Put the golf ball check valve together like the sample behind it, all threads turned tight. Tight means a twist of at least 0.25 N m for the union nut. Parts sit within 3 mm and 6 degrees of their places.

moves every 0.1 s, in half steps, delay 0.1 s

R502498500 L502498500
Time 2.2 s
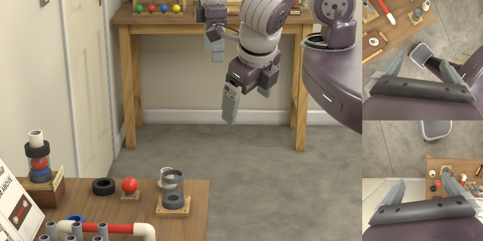C523 R519615618501600500512500401094e566506614 L529611524494590543572474565094e575507512

R502502500 L502502500
R502512500e500514500 L502512500e500514500
R502526500e502530500 L502526500e502530500
R502540500e502542500 L502540500e502542500
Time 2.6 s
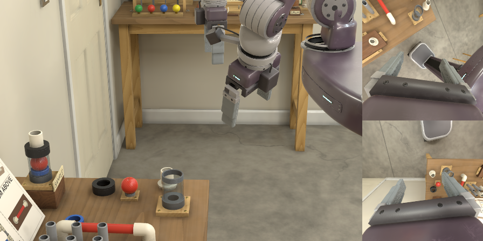C523 R519617618501600500512500401094e566507614 L529613524494590543572474565094e575508512

R502550500e496546500 L502550500e496546498
R502556500e492548501 L502556500e492548497
R502548500e496546500 L502550500e496546498
R502542500e500542500 L502542502e500544500
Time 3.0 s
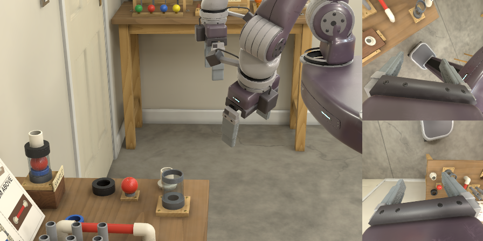C523 R519628617501600500512500401094e565516614 L529624524494590543572474565094e574517511

R502540502e502542500 L502538502e502542502
R502540502e502542500 L502538500e502542500
R502542500e500544500 L502542500e500544500
R502542500e500544500 L502544500e500544500
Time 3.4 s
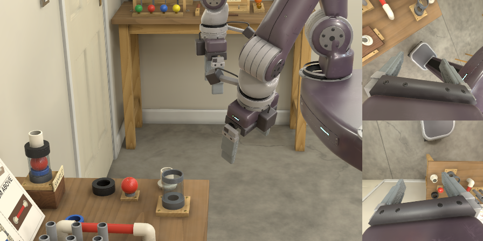C523 R519636618501600500512500401094e565525614 L529632524494590543572474565094e574526511

R502542500e502544500 L502542500e500544500
R502540500e502544500 L502542500e502544500
R502540500e502544500 L502540500e502544500
R502534500e506542500 L502534500e508540501
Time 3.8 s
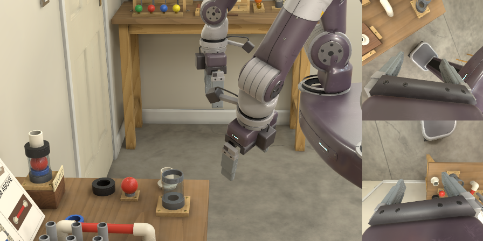C523 R519646618501600500512500401094e565535614 L529642524494590543572474565094e574536511

R502520500e510530499 L502520500e510530503
hold
hold
hold
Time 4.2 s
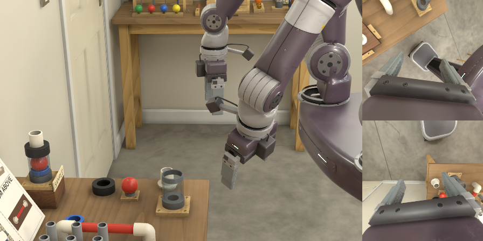C523 R519649617501600500512500401094e566541614 L529646524494590543572474565094e576542512

hold
hold
R475504484492518501472
R447508466484536501500
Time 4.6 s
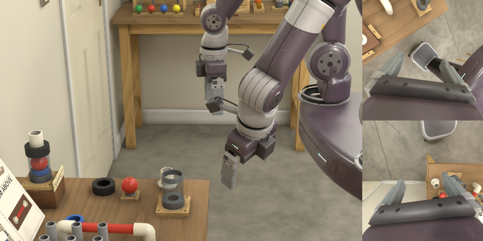C523 R518649617501600499511499401094e566541614 L529646524494590543572474565094e575542512

R424510450478550500500
R413508443476558500500
R409506437472562498500
R408504435470562498500
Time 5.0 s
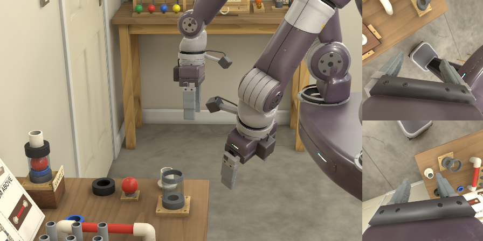C523 R502652607498599484474485405066e555545614 L529646524494590543572474565094e575542512

R408502435470560496500
R409500437469560494500
R409500437467560493500
R410502435467560493500
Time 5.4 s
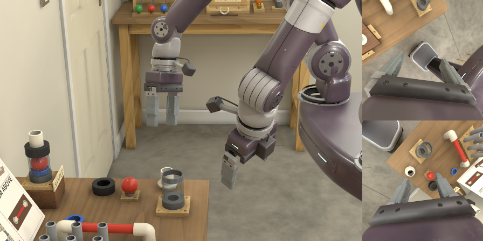C523 R483653594492594467436469430066e542552613 L529646524494590543572474565094e576542512

R413504437467558491500
R413506439465558489500
R415512441463556487500
R417518441463556487500
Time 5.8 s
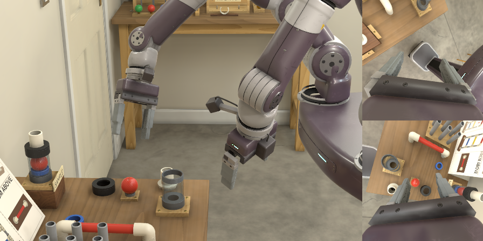C523 R464654581482585451411464470066e532561611 L529646524494590543572474565094e576542512

R421528444463554485500
R423538446461554485500
R428552450458552483500
R430564454459552483500
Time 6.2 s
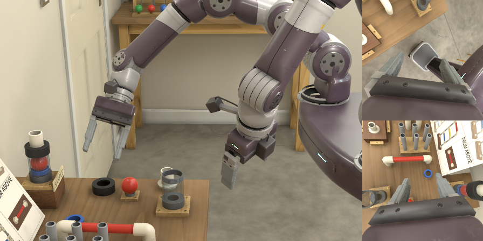C523 R447662570470574439405474515066e521575609 L529646524494590543572474565094e576542512

R438572459460548483500
R447572464463542485500
R462558475471532488500
R477540484479522492500
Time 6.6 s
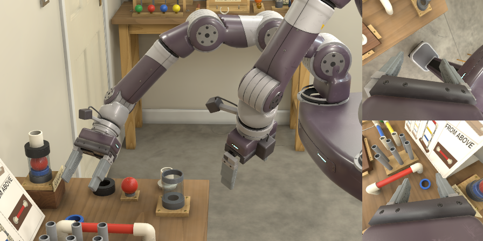C523 R435677562459561432413494548066e513594606 L529646524494590543572474565094e576542512

R489518493
R498506498496504500500
hold
hold
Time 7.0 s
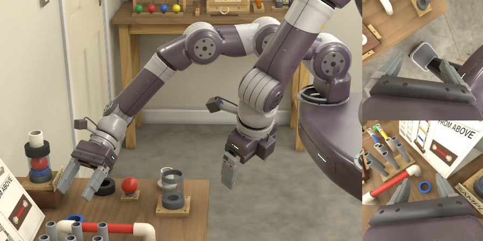C523 R433681560456557431416500554066e512602605 L529646524494590543572474565094e576542512

hold
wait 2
R504496502
hold
hold
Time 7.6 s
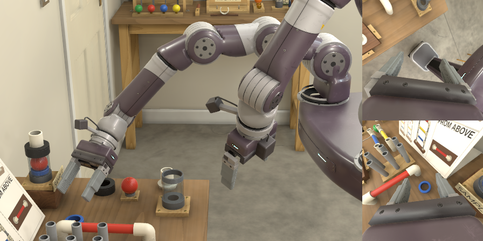C523 R433680561455557431416500554066e512602605 L529646524494590543572474565094e576542512

hold
R500522494500500500497
R497546486
R497556484
R497550488
